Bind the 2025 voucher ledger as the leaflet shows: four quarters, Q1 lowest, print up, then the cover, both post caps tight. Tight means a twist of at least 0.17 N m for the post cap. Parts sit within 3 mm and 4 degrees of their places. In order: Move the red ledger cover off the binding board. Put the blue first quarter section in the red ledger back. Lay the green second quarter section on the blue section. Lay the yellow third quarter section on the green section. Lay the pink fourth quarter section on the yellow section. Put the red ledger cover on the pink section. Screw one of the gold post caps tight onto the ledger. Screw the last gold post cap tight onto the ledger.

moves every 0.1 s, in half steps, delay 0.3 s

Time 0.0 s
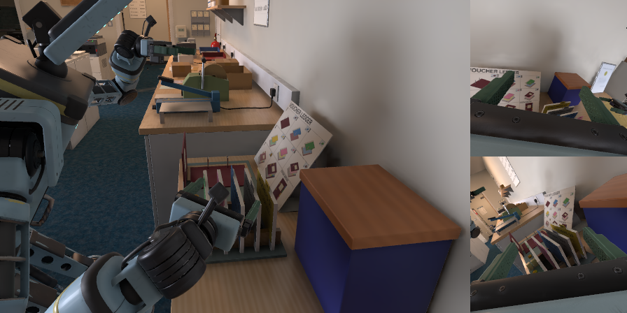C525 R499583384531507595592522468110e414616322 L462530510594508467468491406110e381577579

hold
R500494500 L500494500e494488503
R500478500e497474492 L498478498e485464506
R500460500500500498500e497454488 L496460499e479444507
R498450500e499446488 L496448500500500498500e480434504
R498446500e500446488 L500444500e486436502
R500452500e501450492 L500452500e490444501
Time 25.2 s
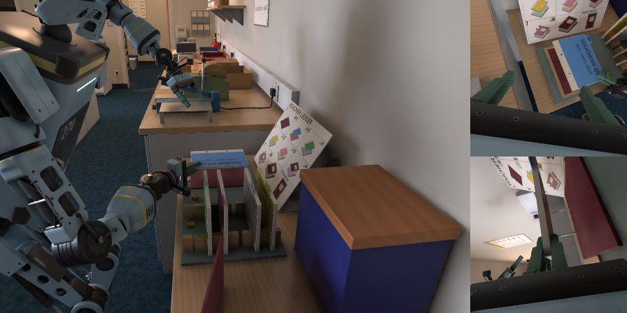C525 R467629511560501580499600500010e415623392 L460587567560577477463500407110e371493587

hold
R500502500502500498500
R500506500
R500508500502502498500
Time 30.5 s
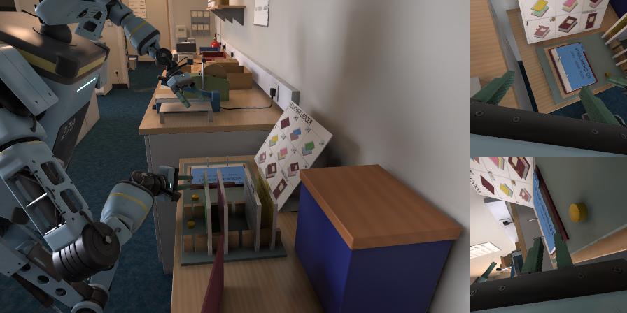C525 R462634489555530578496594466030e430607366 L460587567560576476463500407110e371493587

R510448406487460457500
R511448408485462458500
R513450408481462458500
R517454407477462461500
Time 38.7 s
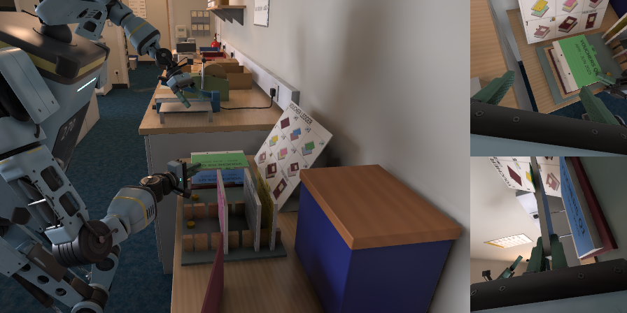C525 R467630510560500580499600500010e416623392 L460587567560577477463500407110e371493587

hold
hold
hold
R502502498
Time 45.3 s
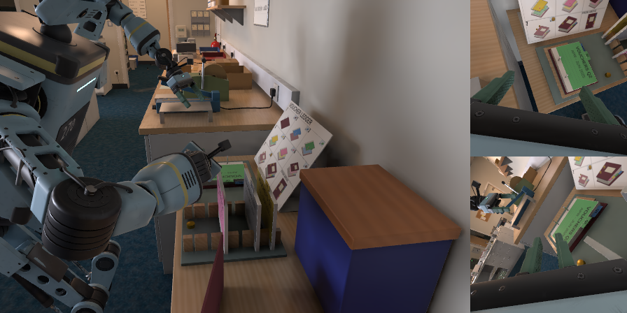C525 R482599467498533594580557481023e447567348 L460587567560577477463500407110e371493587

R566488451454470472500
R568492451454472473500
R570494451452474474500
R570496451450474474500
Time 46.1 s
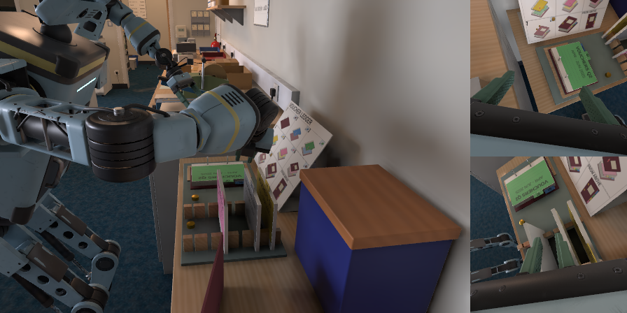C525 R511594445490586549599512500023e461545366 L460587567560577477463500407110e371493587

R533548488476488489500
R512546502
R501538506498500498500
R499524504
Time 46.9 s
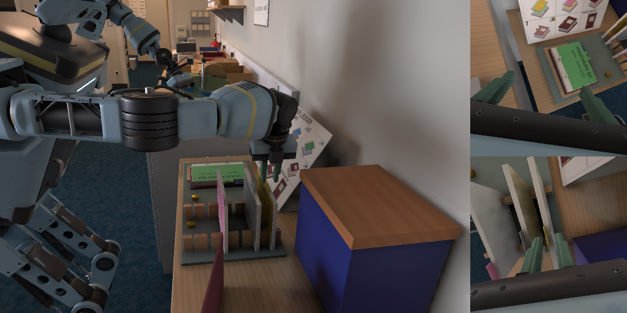C525 R524606437498598518599499514023e465545379 L460587567560577477463500407110e371493587

hold
hold
R500514502
R499530504498498500500
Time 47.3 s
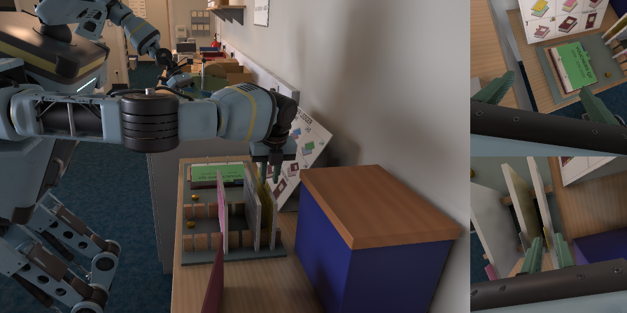C525 R524606437498598518599500514023e466545380 L460587567560577477463500407110e371493587

R499544508
R499546508
R499542508
R499530504
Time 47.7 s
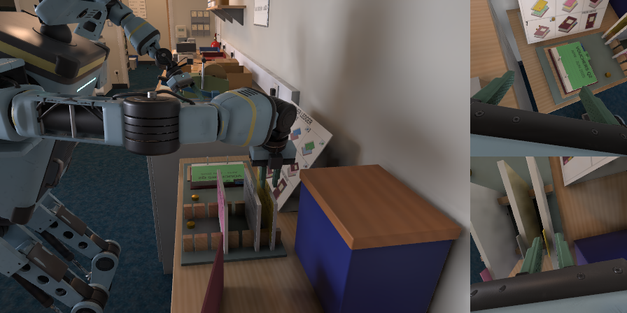C525 R524612438497598517599500515023e466548381 L460587567560577477463500407110e371493587

R498516502
hold
hold
R500498500500500500477
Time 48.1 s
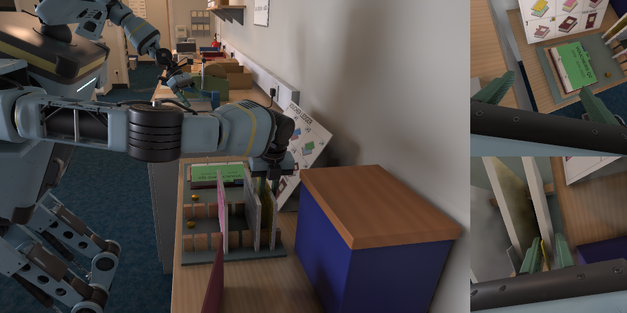C525 R524619439497599517599500515023e466551383 L460587567560577477463500407110e371493587

hold
hold
R500500500
hold
hold
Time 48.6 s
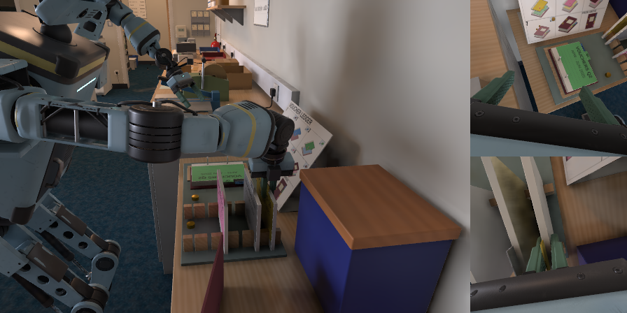C525 R524618440498599517599500515010e466551382 L460587567560577477463500407110e371493587

R500484500
R500464500e502476498
R500442502e500462496
R498428502
R494418513500500498500
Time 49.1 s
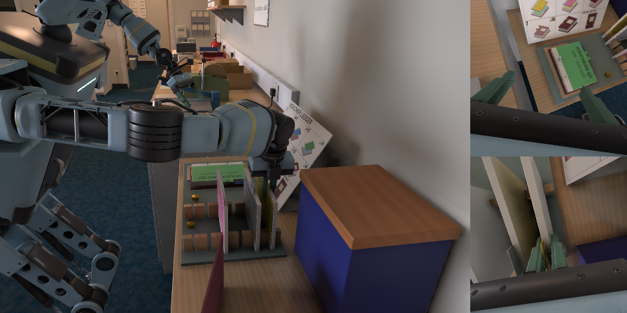C525 R524615440498599517599500515010e466549382 L460587567560577477463500407110e371493587

R488416530497498494500
R479418557495496489500
R468422581494494485500
R460432596494494483500
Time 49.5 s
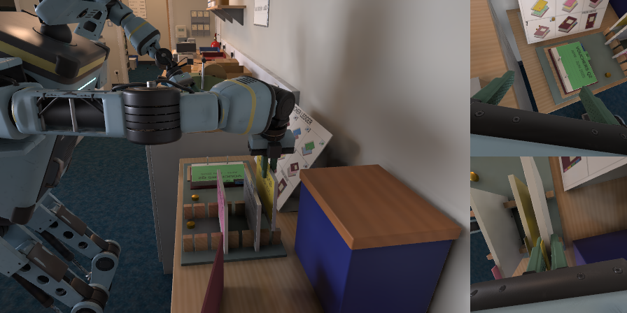C525 R523599442499599516599498515010e466540382 L460587567560577477463500407110e371493587

R456442598494496481500
R448454601496496482500
R442462600496496486500
R434476599499498492500
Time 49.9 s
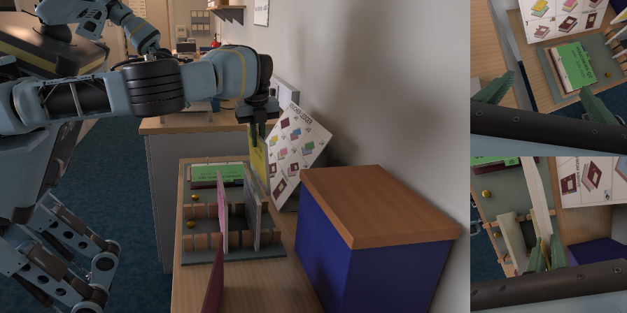C525 R515584462512599511597486519010e466530392 L460587567560577477463500407110e371493587

R426490598e491478570
R421508593502500504500
R416522589503502510500
R416538585506504515500
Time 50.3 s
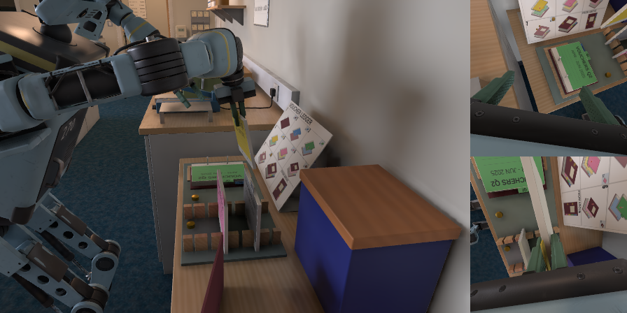C525 R501579483518598509596480521010e465524406 L460587567560577477463500407110e371493587

R416548583508504517500
R417556579508506517500
R423562574508506517500
R435566561506504515500
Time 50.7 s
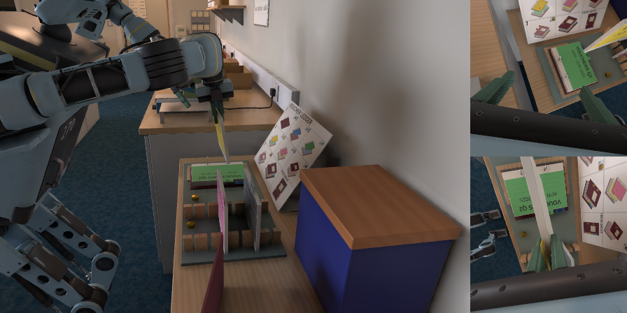C525 R483587502509599513598489518010e463529420 L460587567560577477463500407110e371492587

R451566544505502511500
R471558526505502505500
R487546510
R498530502500500502500
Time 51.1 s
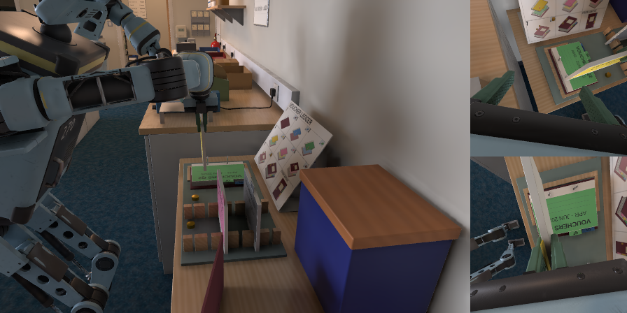C525 R469601516499599517599499514010e461539430 L460587567560577477463500407110e371492587

R500518500
R500510498
R500504498
hold
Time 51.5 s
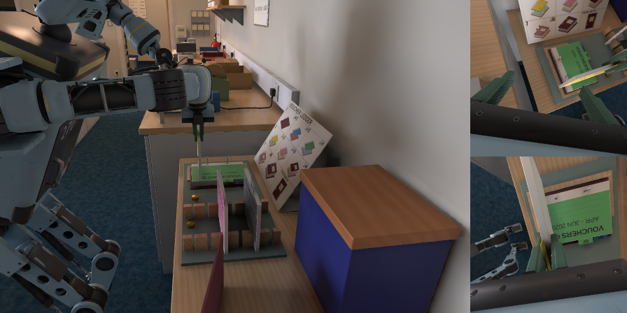C525 R468609517497598518599500514010e460543432 L460587567560577477463500407110e371492587

hold
R500500500
R500506500498500498500
R500510500
R500508500
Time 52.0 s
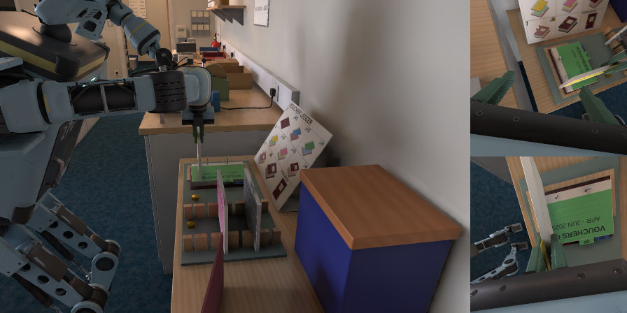C525 R467610517497598518599500514010e460544432 L460587567560577477463500407110e371493587

R500506500
R500506500
R500506500
R500506500
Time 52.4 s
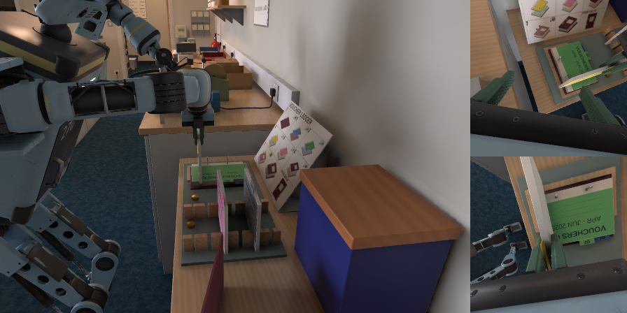C525 R468612517498599516599500514010e460545432 L460587567560577477463500407110e371493587

R500498500
hold
hold
hold
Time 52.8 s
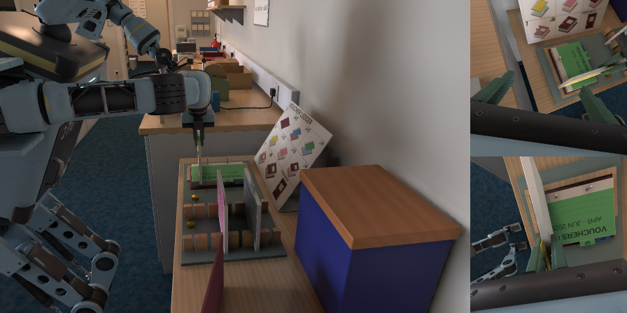C525 R468612517498599517599500514010e460545432 L460587567560577477463500407110e371493587

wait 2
R500500500500500500510
R498500498
hold
R501500494506500501500
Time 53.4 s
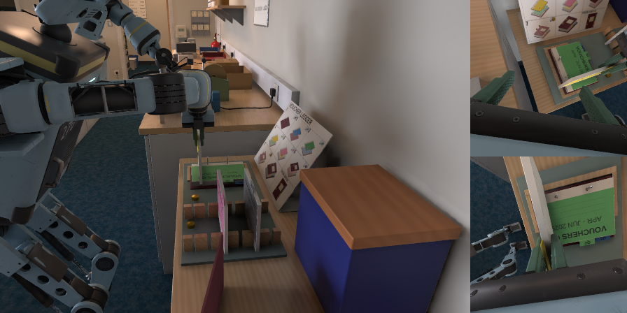C525 R468612517498599516599500514011e460545432 L460587567560577477463500407110e371493587

R504500487516500502500
R507500477527500503500
R506498469535500506500
R506498465539500507500
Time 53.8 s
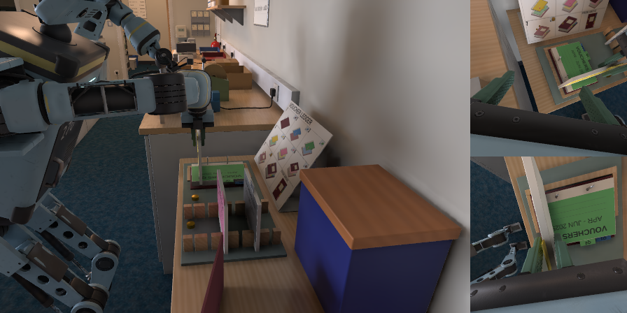C525 R468612516498598520599500514020e462546428 L460587567560576476463500407110e371493587

R506500465541500507500
R506500465541500505500
R506500467539500505500
R505500473531500506500
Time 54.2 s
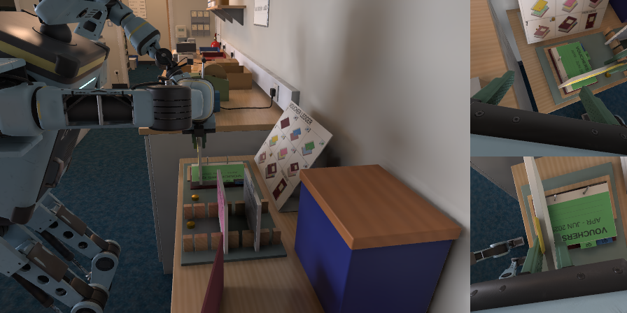C525 R469612510494589544599499514020e467552406 L460587567560576476463500407110e371493587

R503500479523500505500
R502500488514500502500
R499502494506500501480
R500500500
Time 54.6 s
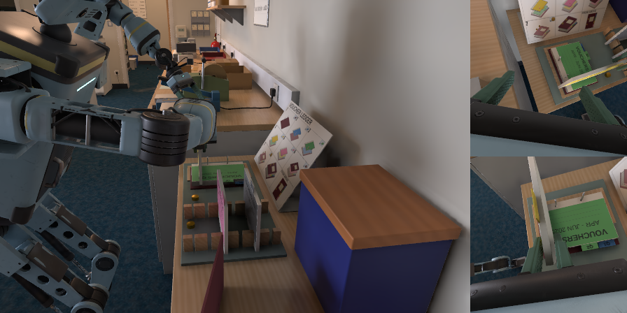C525 R470612503491575566599500514020e466560390 L460587567560576476463500407110e371493587

hold
hold
hold
R500486500
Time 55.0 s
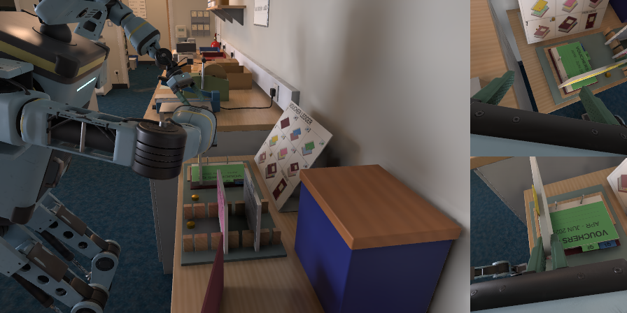C525 R470612502490571569599500514010e465562388 L460587567560576477463500407110e371493587

R500470500502500500500
R497458504509504511500
R493458507518508528500
R491472511525512537500
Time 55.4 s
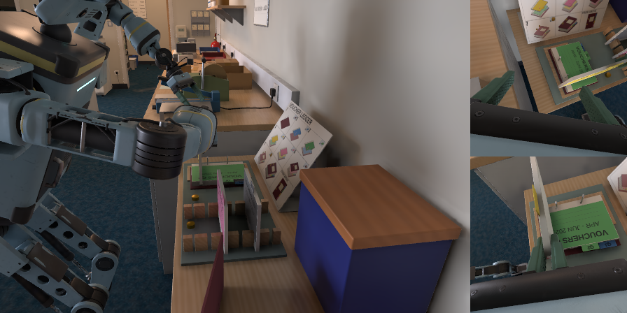C525 R470611502491572569599500514010e466560388 L460587567560577477463500407110e371493587

R492488513527516541500
R490500513526518543500
R491502511525518541500
R491506511523520541500
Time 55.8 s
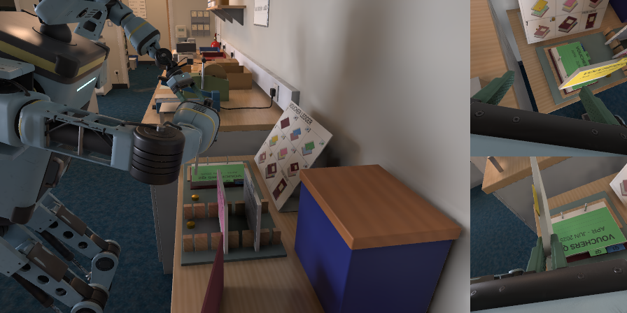C525 R468604504482559579598519508010e463568384 L460587567560577477463500407110e371493587

R494506513523522541500
R494508513523522541500
R495508511523522541500
R497510510521524540500
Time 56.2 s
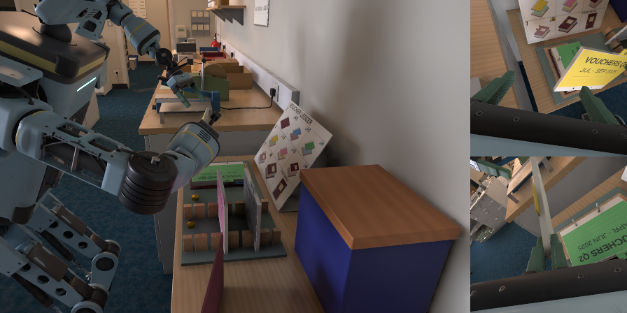C525 R466604507479538590588548500010e457582382 L460587567560577477463500407110e371493587

R497510510521528540500
R497512510521528538500
R497512508519528538500
R499514508519530536500
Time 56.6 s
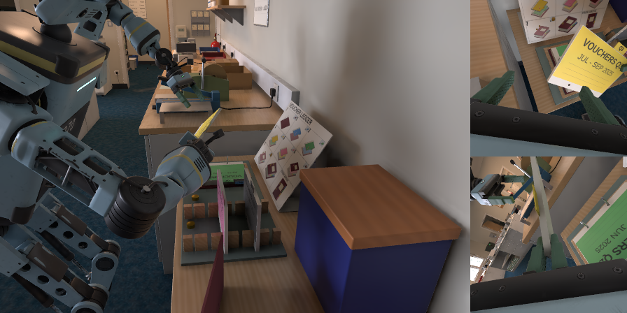C525 R466607509488517598569573495010e449595381 L460587567560577477463500407110e371493587

R499516506519532536500
R500518504518534534500
R502520504516536532500
R502524502514538532500
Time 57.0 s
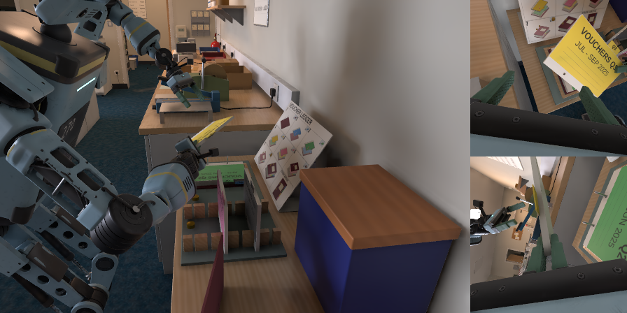C525 R466610511509503600544589494010e441604382 L460587567560577477463500407110e371493587

R504526498514538531500
R503532496514538529500
R503540496513536527500
R501544496508528519500
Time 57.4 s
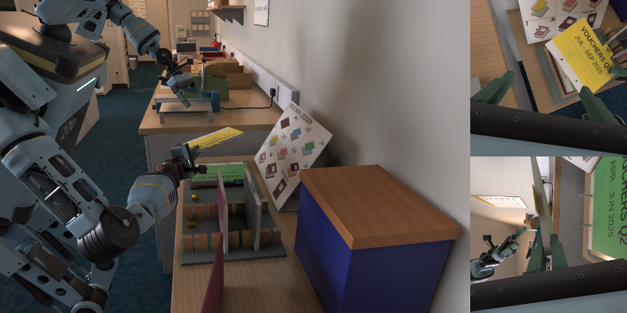C525 R466615511537498593518598495010e431613385 L460587567560577477463500407110e371493587

R502544498505516509500
R500534500502506504500
R500526498
R500512500
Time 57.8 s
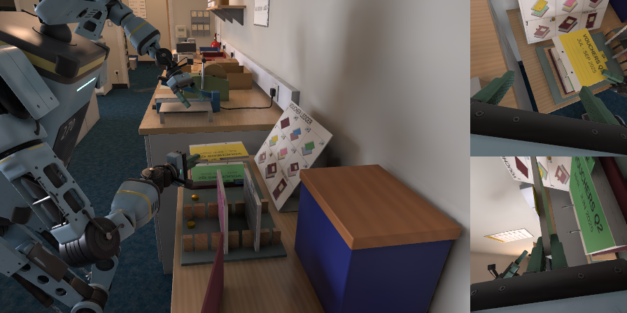C525 R467624511558500581500600500010e417621391 L460587567560577477463500407110e371493587

hold
R500498500502500498500
hold
hold
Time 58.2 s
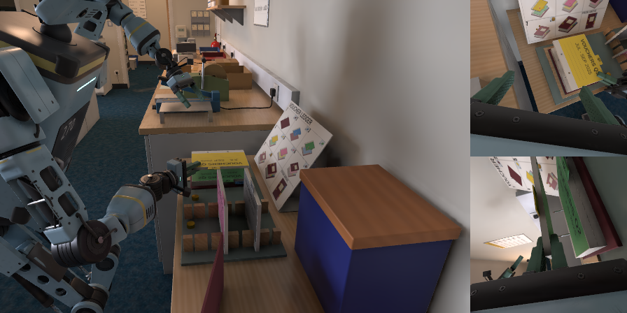C525 R467629511559501580499600500010e415623392 L460587567560577477463500407110e371493587

R498498500502500498500
hold
R500498500
hold
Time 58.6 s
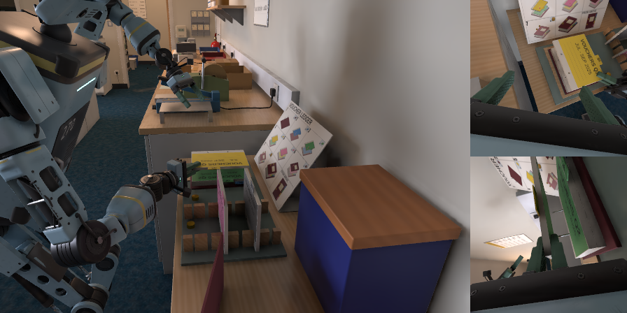C525 R467629510560500580499600501010e414623392 L460587567560577477463500407110e371493587

hold
R500496500
R500494500
hold
hold
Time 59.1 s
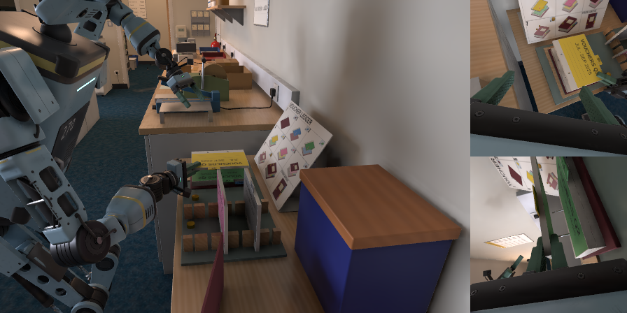C525 R467629511560500580499600501010e414623392 L460587567560577477463500407110e371493587

hold
R500498500
R500502498502498498500
R498504498
R498506496
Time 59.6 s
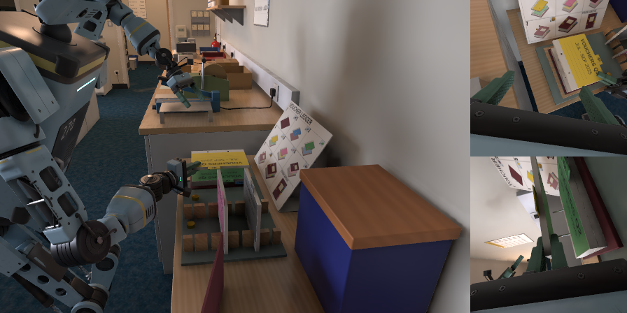C525 R467629511560500580499600501010e414623392 L460587567560577477463500407110e371493587

R498504498
R500504498
R500502500
R500504500
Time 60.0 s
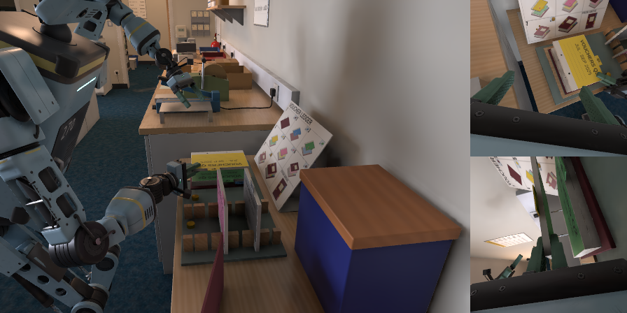C525 R467630510559500581500600501010e413623392 L460587567560577477463500407110e371493587

R500504500
R500506500
R500506500500498498500
R500502500498498500500
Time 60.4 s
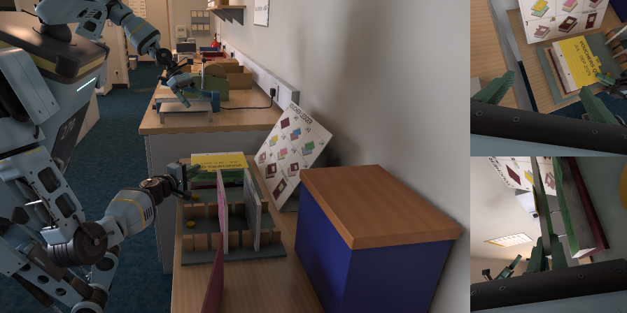C525 R467632510559499581500600501010e412623392 L460587567560577477463500407110e371493587

R500500500496500502500
R500498502494500503500
R500500500494500503500
R500500500502500498500
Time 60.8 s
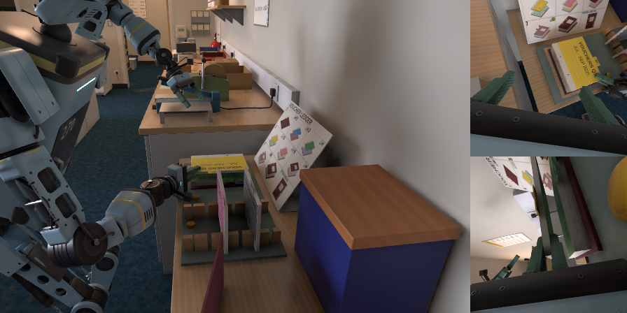C525 R467633510558502581499600499010e413623392 L460587567560577477463500407110e371493587

R500494502504498498500
R498498500
hold
hold
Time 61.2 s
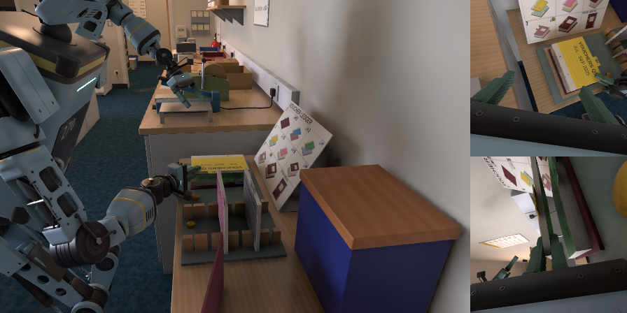C525 R467633510558503581498600498010e414623391 L460587567560577477463500407110e371493587

hold
R498496500498500500500
R498494500
R500494500502498498500
R500494500
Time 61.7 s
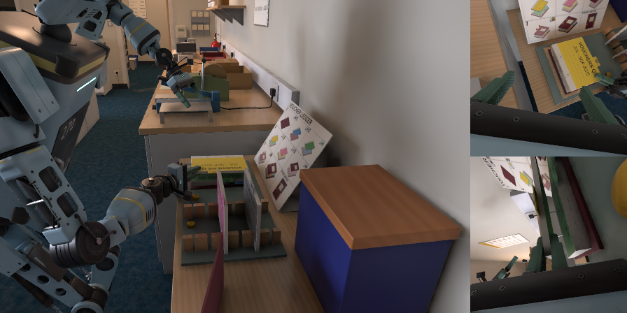C525 R467633510558504581497600497010e415622391 L460587567560577477463500407110e371493587

R500494500504500498500
hold
hold
hold
